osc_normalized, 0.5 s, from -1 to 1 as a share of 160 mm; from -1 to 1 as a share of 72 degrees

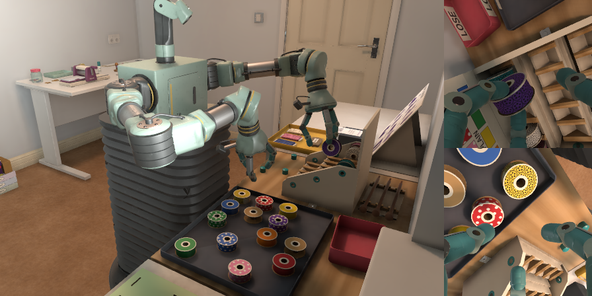R 421 -59 125, -1 35 -94, -29 90 34, 56, tips 0 -36 147, 31 18 146, -31 18 146. L 576 99 205, 38 -23 -90, -93 -13 -36, 46, tips 0 53 147, 18 -9 148, -18 -10 148. Base. Camera 862 -910 594, -51 77 -39, 83 55 1

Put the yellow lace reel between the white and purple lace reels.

[-0.195, -0.020, -0.274, -0.206, -0.006, -0.001, 0.21, 0.000, 0.000, 0.000, 0.000, 0.000, 0.000, 0.000, 0.000, 0.000, 0.190, 0.088, -0.162, 0.060, -0.001, -0.002, 0.56, 0.000, 0.000, 0.000, 0.000, 0.000, 0.000, 0.000, 0.000, 0.000, 0.000, 0.000, 0.000]
